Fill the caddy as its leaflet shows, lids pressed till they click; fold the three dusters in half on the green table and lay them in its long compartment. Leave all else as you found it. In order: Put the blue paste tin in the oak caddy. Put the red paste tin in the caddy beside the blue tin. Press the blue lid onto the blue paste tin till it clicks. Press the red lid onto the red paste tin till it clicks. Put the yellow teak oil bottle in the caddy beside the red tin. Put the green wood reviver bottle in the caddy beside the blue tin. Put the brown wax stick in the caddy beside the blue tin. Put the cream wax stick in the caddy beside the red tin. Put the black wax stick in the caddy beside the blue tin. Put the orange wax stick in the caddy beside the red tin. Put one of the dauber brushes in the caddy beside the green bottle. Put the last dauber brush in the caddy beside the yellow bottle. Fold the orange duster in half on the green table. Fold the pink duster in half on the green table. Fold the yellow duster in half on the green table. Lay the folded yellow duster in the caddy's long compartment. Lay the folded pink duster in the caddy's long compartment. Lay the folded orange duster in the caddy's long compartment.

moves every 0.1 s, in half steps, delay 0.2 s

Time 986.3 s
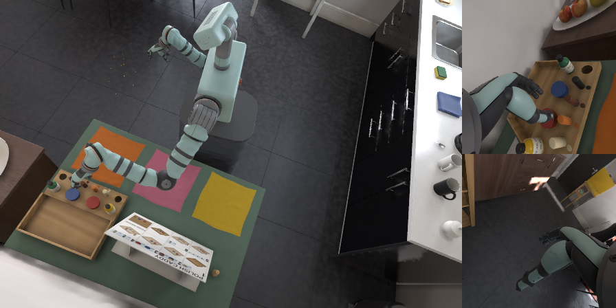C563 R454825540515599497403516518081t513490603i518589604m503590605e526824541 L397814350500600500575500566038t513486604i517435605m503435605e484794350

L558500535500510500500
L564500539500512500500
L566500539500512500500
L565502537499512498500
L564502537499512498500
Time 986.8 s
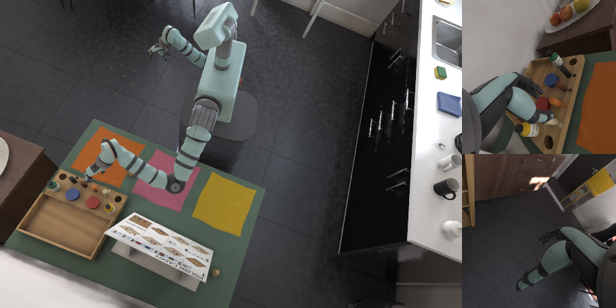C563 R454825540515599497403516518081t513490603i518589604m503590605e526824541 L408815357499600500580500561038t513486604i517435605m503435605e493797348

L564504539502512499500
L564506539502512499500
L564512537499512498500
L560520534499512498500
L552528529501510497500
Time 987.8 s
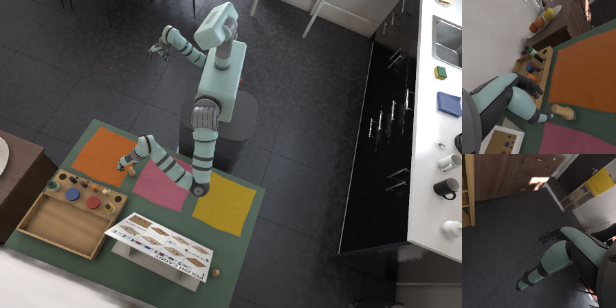C563 R454825540515599497403516518081t513490603i518589604m503590605e526824541 L438824375499600499590501544038t513486604i517435605m503435605e520803348

hold
hold
L503496501500502500500
hold
L503498501
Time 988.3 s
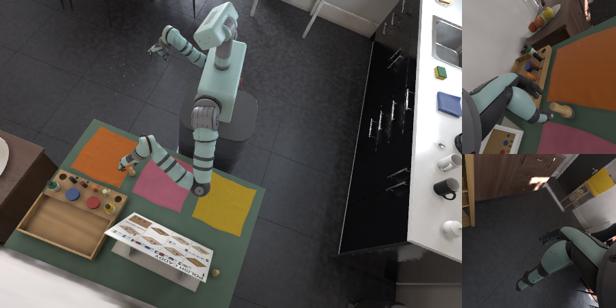C563 R454825540515599497403516518081t513490603i518589604m503590605e526824541 L439825375500600500590500544038t513486604i517435605m503435605e521803348

L503502501
L501504502
L501506502
L503506501
L503508501
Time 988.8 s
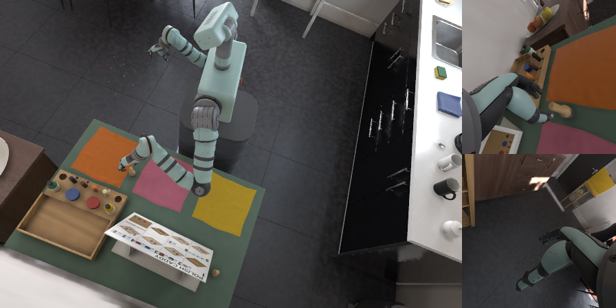C563 R454825540515599497403516518081t513490603i518589604m503590605e526824541 L439826375500600500590500543038t513486604i517435605m503435605e521803348

L503508501
L503508501
L501508502
L501508502
L503508501
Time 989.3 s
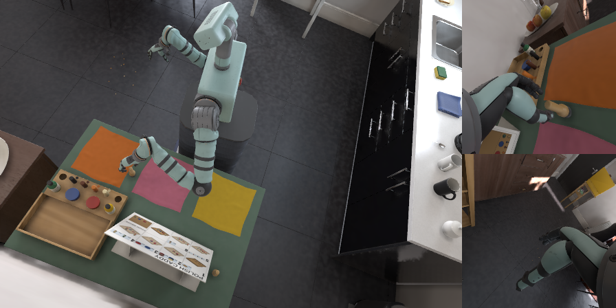C563 R454825540515599497403516518081t513490603i518589604m503590605e526824541 L439829375500600500590500543038t513486604i517435605m503435605e522804349

L503506501
L503506501
L502508499
L502508499
L503508501
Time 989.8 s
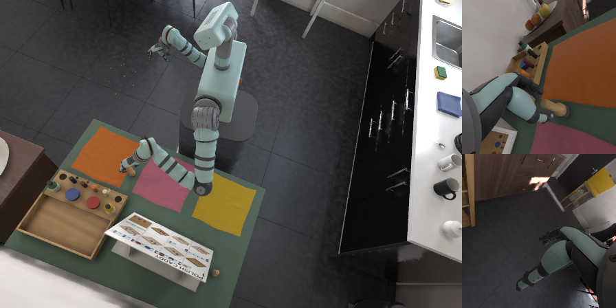C563 R454825540515599497403516518081t513490603i518589604m503590605e526824541 L439832375500600500590500543038t513486604i517435605m503435605e523804349

L501508502
L501504502
L503502501
hold
hold
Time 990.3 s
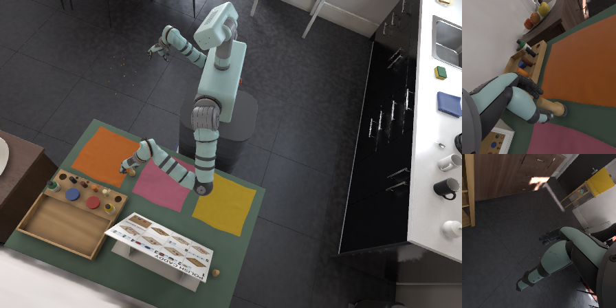C563 R454825540515599497403516518081t513490603i518589604m503590605e526824541 L439835376500600500590500543038t513486604i517435605m503435605e524805350

hold
hold
hold
L503496501
L504496501
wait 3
Lt500494500i500505500m500505500
hold
Li500505500m500505500
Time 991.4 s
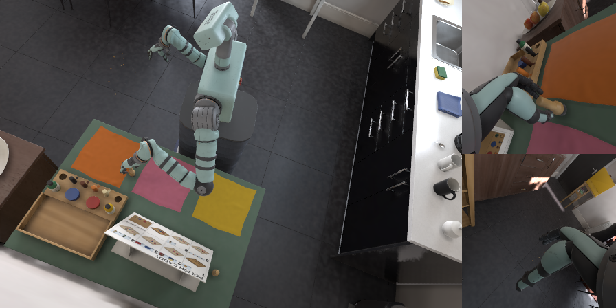C563 R454825540515599497403516518081t513490603i518589604m503590605e526824541 L439835376500600500590500543038t513486604i517435605m503435605e525805350

Lt500496500i500505500m500505500
Lt500496500i500505500m500505500
Lt500496500i500505500m500505500
Lt500496500i500506500m500505500
Lt500496500i500506500m500505500
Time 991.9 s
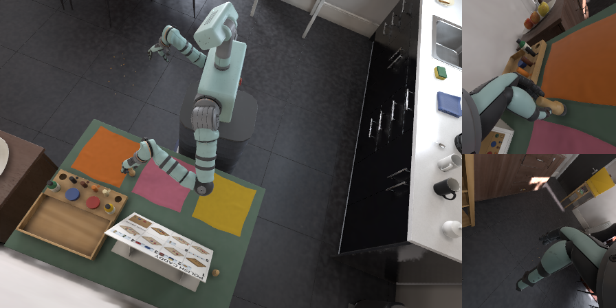C563 R454825540515599497403516518081t513490603i518589604m503590605e526824541 L439835376500600500590500543025t513480604i517442605m503442605e525805350

Lt500496500i500506500m500505500
Lt500495500i500506500m500505500
Lt500501500i500501500m500505500
Lt500495498i500504498m500501499
Lt501487496i500508497m500502498
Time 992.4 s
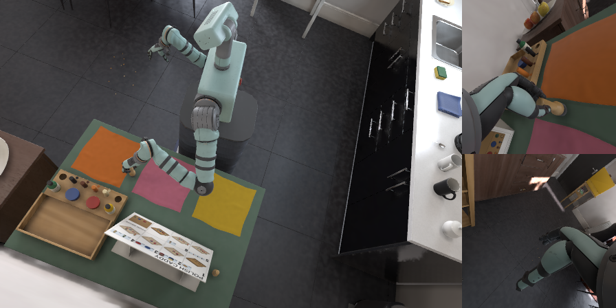C563 R454825540515599497403516518081t513490603i518589604m503590605e526824541 L439835376500600500590500543013t513475605i518450606m503450606e525805350

Lt501482494i500510496m500503498
Lm500505498
Li499510496
Li498510496m501506497
Lt502485495
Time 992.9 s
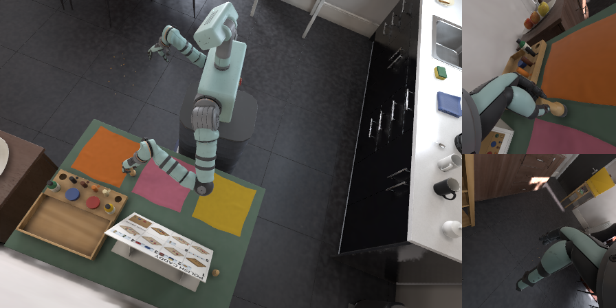C563 R454825540515599497403516518081t513490603i518589604m503590605e526824541 L439835376500600500590500543009t513473604i519451605m503450605e525805350

hold
L501490502t502484495i499511496m501507497
L501476502
L500452500t502483494
L496426499502500499500
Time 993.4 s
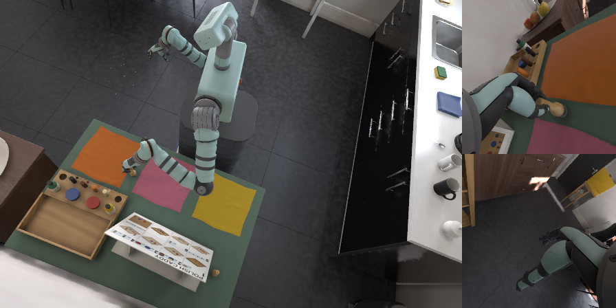C563 R454825540515599497403516518081t513490603i518589604m503590605e526824541 L439835376500600500590500543010t513473604i517452605m503450605e524805350

L474420498502502499500
L446434495
L425454496500504500500
L414472496
L411482494498504501500
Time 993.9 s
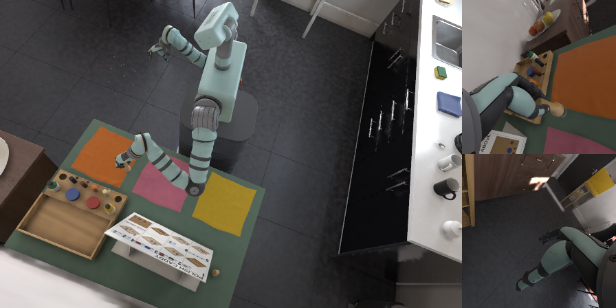C563 R454825540515599497403516518081t513490603i518589604m503590605e526824541 L433818375500600501591500542010t513473604i517452605m504450605e512802348

L409482493498504501500
L409484493501504502500
L409486493501504502500
L411488492499506503500
L411492492499506503500
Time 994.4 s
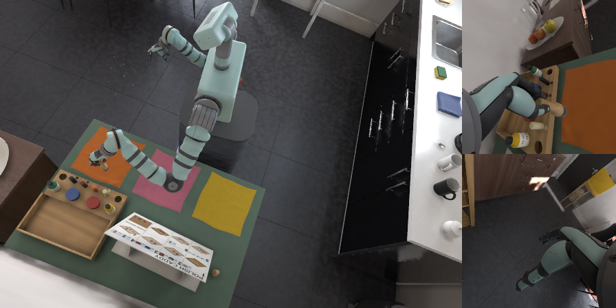C563 R454825540515599497403516518081t513490603i518589604m503590605e526824541 L407813373501600500592499539010t513473604i517452605m504450605e489798350

L410498491497508503500
L409502489496510506500
L411508486496510506500
L412514484495510504500
L427526483495508504500
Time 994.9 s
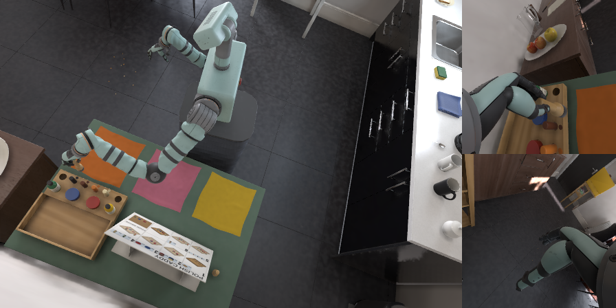C563 R454825540515599497403516518081t513490603i518589604m503590605e526824541 L381813370501600499595499532010t513473604i517452605m504450605e471791358

L448540484
L468542486499502504500
L486530490
L496518495
hold
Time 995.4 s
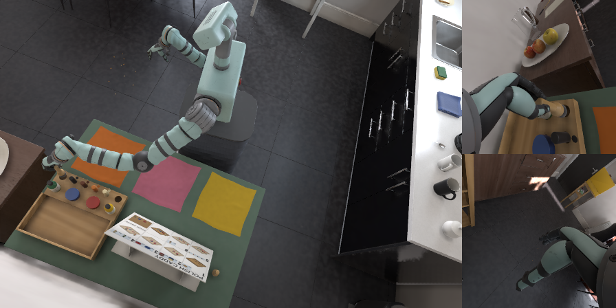C563 R454825540515599497403516518081t513490603i518589604m503590605e527824541 L363821365500600497596501527010t513473604i517452605m504450605e459786366

L503500501498500501500t503483495
hold
L503496501
L503496501
L503498501501500502500
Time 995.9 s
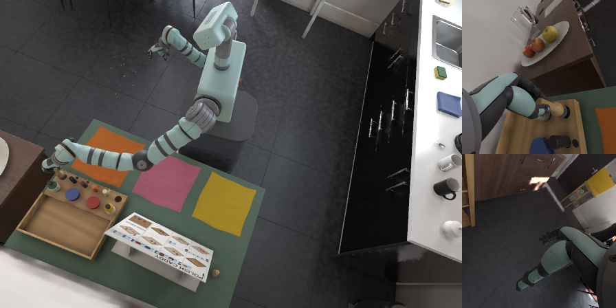C563 R454825540515599497403516518081t513490603i518589604m503590605e527824541 L362824364499600496596502527010t513473604i517451605m504450605e459786367

L504502501
L504504501503500501500
L504506501503500501500
L503508501501500502500
L503508501
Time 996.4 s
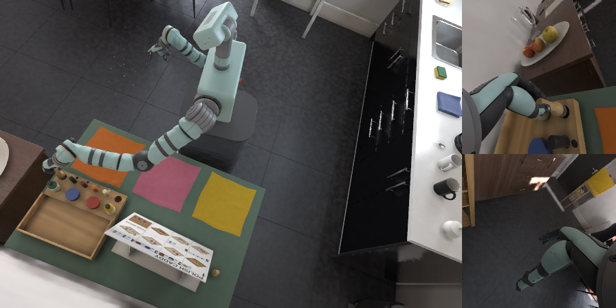C563 R454825540515599497403516518081t513490603i518589604m503590605e527824541 L362825364498600497596503527009t514473605i517451605m504450605e460787367

L503506501
L503506501
L503506501
L503508501
L503508501
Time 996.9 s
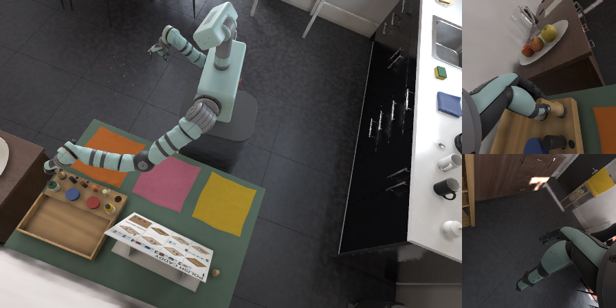C563 R454825540515599497403516518081t513490603i518589604m503590605e526824541 L363828364497600498596503527009t514473605i517451605m504450605e460788367

L503506501
L503504501
L503502501
L503500501
L503500501
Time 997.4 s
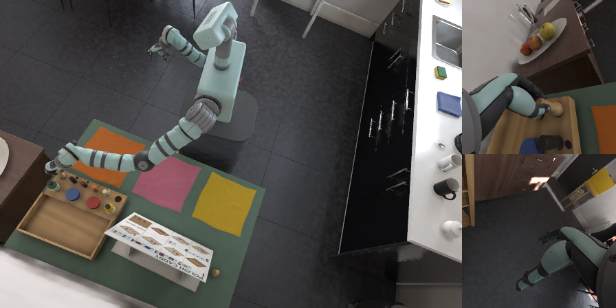C563 R454825540515599497403516518081t513490603i518589604m503590605e526824541 L363831364497600498596503527009t514473605i517451605m504450605e460789368

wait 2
Lt500491497i500506498m500503498
Lt500501500i500501500m500501500
Li500499500m500499500
Lt500501500i500498500m500498500
L502500499t500501500i500497500m500497500
Lt500502500i500497500m500497500
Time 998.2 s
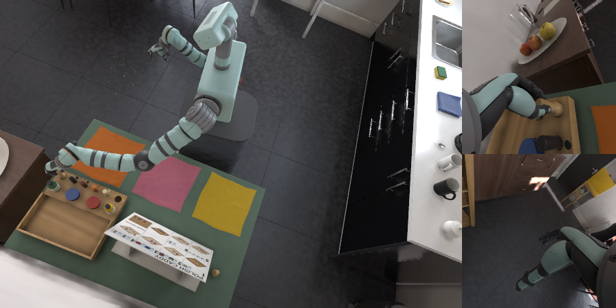C563 R454825540515599497403516518081t513490603i518589604m503590605e526824541 L363832365497600498596503527013t514475605i517450606m503449605e460789368

Lt500507500i500491500m500492500
Lt500506500
Lt499504500m500495500
hold
hold
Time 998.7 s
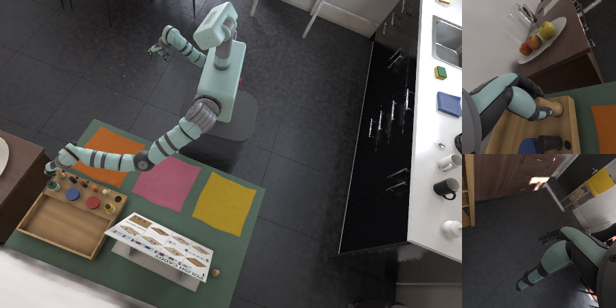C563 R454825540515599497403516518081t513490603i518589604m503590605e526824541 L362832364497600498596503527027t513481605i517441606m503441605e460789368

hold
hold
Lt500499500
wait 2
L503482501t500505500i500496500m500496500
L504466501t500508500i500492500m500492500
L508440499
L516420499
L542430492502496499500
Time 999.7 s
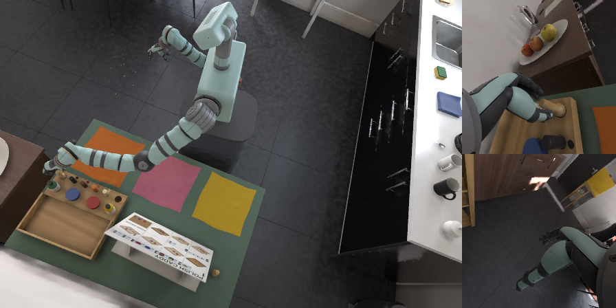C563 R454825540515599497403516518081t513490603i518589604m503590605e526824541 L363827364497600498596503527038t513486605i517435606m503435605e460788367

L568450483501490497500
L583466478501490497500
L588478479501490497500
L590484478501488497500
L590486478501488497500
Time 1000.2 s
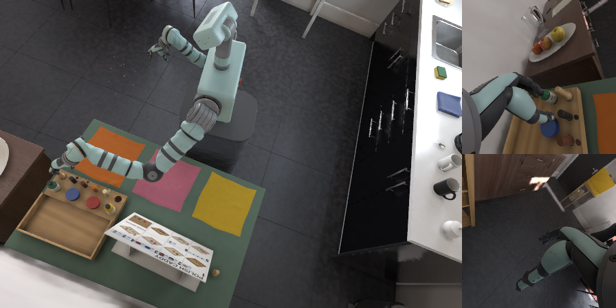C563 R454825540515599497403516518081t513490603i518589604m503590605e527824541 L378813360497600498594503533044t513489605i517432606m503432605e470789357

L590486478503490497500
L590484478503490497500
L590486478501488497500
L590488478501488496500
L592490477501488496500
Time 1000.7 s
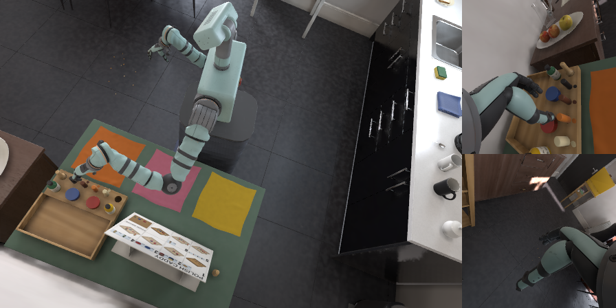C563 R454825540515599497403516518081t513490603i518589604m503590605e526824541 L402809354498600500590502543044t513489605i517432606m503432605e489792346

L589492476501486497500
L589494476501486497500
L591496475501486497500
L591498475501484497500
L591498475499484498500e582504506
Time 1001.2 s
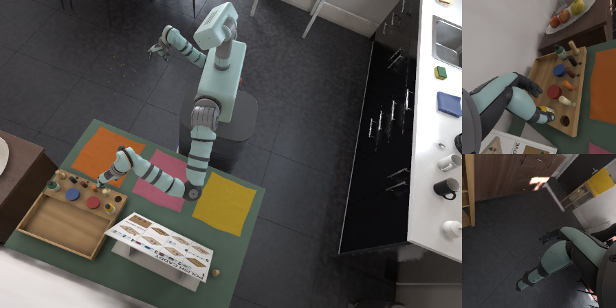C563 R454825540515599497403516518081t513490603i518589604m503590605e526824541 L427807348499600500585501553044t513489605i517432606m503432605e511791339

L591498475499486498500e585508513
L590500473499484498500
L590502473499484498500
L591500475501484497500
L591500475501484497500
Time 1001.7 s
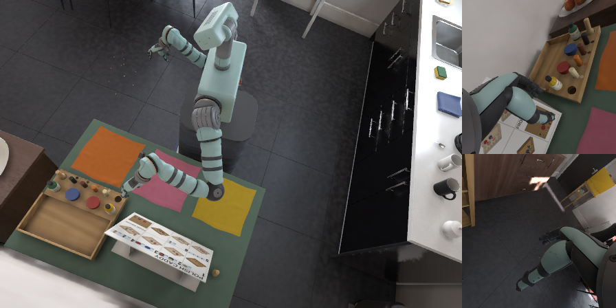C563 R454825540515599497403516518081t513490603i518589604m503590605e526824541 L449807341499600500577501564044t513489605i517432606m503432605e535792341

L590500473499484498500e583504546
L590500473499484498500e579504553
L590500473499486498500e577500558
L588500474500486500500
L587500470500484500500
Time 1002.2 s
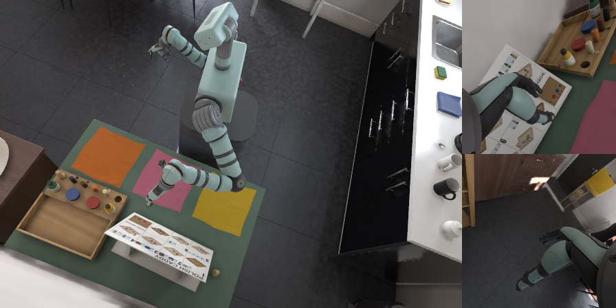C563 R454825540515599497403516518081t513490603i518589604m503590605e526824541 L476808333500600500566500575044t513489605i517432606m503432605e558792353

L586502467499484498500
L584502463499484498500e545494558
L581502460499484498500e535498554
L578504456499484498500e519512549
L577504453500486500500e504524543
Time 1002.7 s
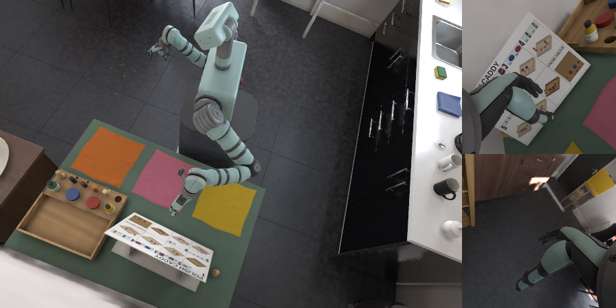C563 R454825540515599497403516518081t513490603i518589604m503590605e526824541 L500809324500600500554500584044t513489605i517432606m503432605e575790370

L574506451500486500500e505514532
L573508448499484498500e509500520
L572506446499484498500e506496511
L570506446499486498500e504498505
L570506444497486499500
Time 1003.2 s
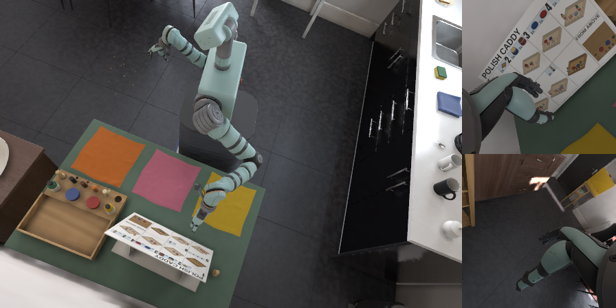C563 R454825540515599497403516518081t513490603i518589604m503590605e526824541 L521811310500600501542499591044t513489605i517432606m503432605e579793380

L570506444497484499500
L570506444499484498500
L569506443499484498500e497496484
L565506442497486499500e490500478
L553510433497486499500
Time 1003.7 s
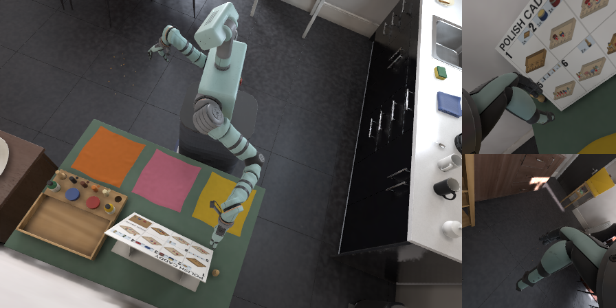C563 R454825540515599497403516518081t513490603i518589604m503590605e526824541 L542813295500600501529499596044t513489605i517432606m503432605e580791379

L537514424499486498500
L510518418499488498500
L487520418497490499500
L475522428497494499500
L474522441
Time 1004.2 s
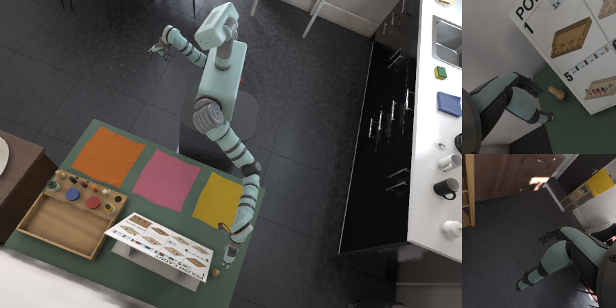C563 R454825540515599497403516518081t513490603i518589604m503590605e526824541 L552818274500600501517499599044t513489605i517432606m503432605e575789368

L476516462497498499500
L484508478
L490502491
hold
hold
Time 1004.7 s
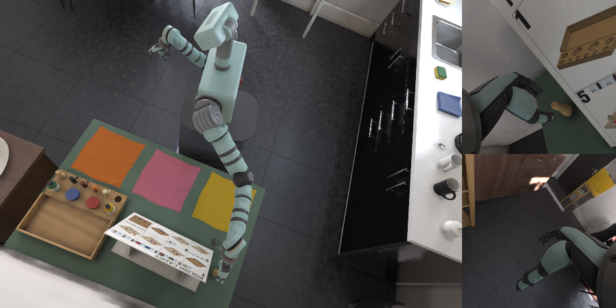C563 R454825540515599497403516518081t513490603i518589604m503590605e526824541 L547823262500600501514499599044t513489605i517432606m503432605e566788356

hold
hold
hold
L497496503
hold
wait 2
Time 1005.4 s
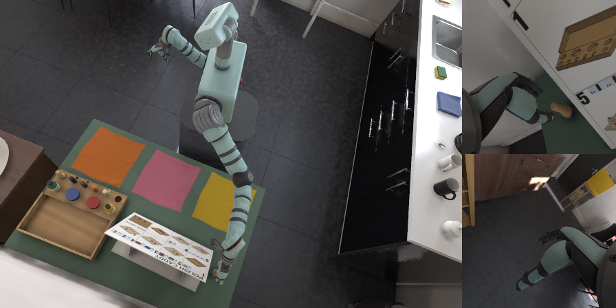C563 R454825540515599497403516518081t513490603i518589604m503590605e526824541 L547824262500600500514500599044t513489605i517432606m503432605e565789356

hold
L498500501
L498504501
L498506501
L498508501
L499508503
L499506503e492510503
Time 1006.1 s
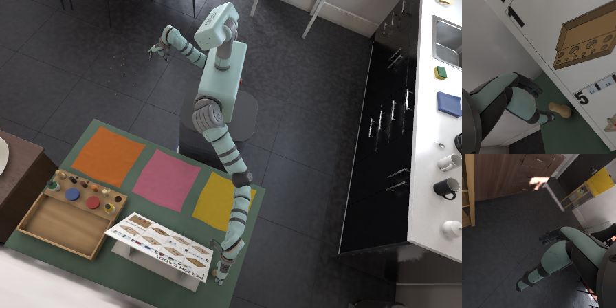C563 R454825540515599497403516518081t513490603i518589604m503590605e526824541 L546825262500600500514500599044t513489605i517432606m503432605e565789356

L499506503
L500508500
L500508500
L498506501
L499506503
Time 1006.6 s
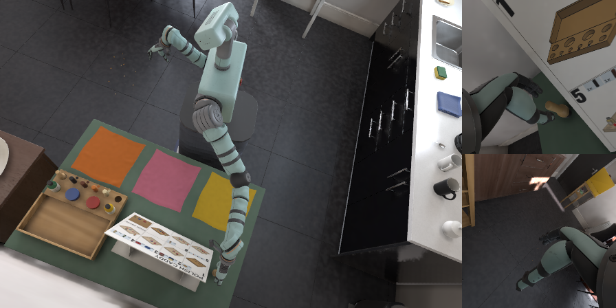C563 R454825540515599497403516518081t513490603i518589604m503590605e526824541 L546829262500600500514500599044t513489605i517432606m503432605e563791356

L499506503
L499508503
L501508502
L501506502
L499506503
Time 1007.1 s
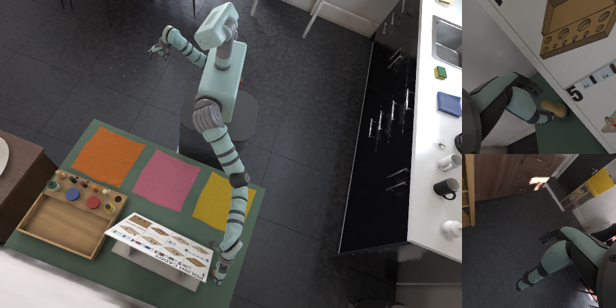C563 R454825540515599497403516518081t513490603i518589604m503590605e526824541 L546832262500600500514500599044t513489605i517432606m503432605e562792356

L499506503
L501506502
L501504502
L499502503
hold
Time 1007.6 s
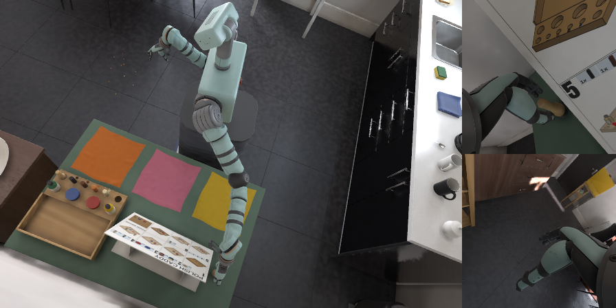C563 R454825540515599497403516518081t513490603i518589604m503590605e526824541 L546835262500600500514500599044t513489605i517432606m503432605e562793356

hold
L501496502t500498500i500501500m500501500
Lt500494500i500505500m500505500
hold
Lt500494500i500505500m500505500
Lt500495500i500506500m500505500
Lt500495500i500506500m500505500
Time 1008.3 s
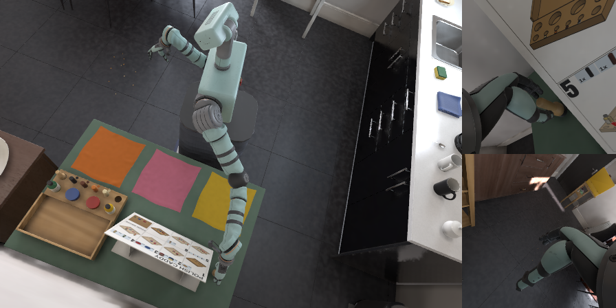C563 R454825540515599497403516518081t513490603i518589604m503590605e526824541 L546835262500600500514500599036t513485605i517436606m503436605e562793357

Lt500495500i500506500m500505500
Lt500494500i501507500m500505500
Lt500495500i501506500m500505500
Lt500494500i500507500m500505500
Lt500494500i500507500m500505500
